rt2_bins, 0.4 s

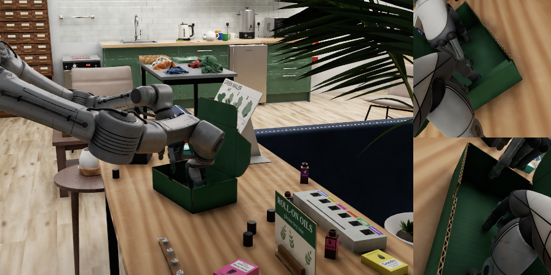R 673 -63 15, 1 0 -100, 1 100 0, 42, tips 12 11 131, 16 91 132, 7 47 80, -11 44 71. L 625 112 63, -5 16 -99, -30 94 17, 66, tips 9 10 133, 25 -101 136, 7 -44 78, -11 -44 71. Base. Camera 330 -1430 571, 26 93 -26, 96 -27 -1

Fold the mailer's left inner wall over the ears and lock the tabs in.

0 128 128 128 128 128 128 158 128 128 128 127 128 128 128 128 128 128 128 128 126 132 122 133 129 129 128 128 128 128 128 128 128 128 128 128 128 128 128 128 128 128
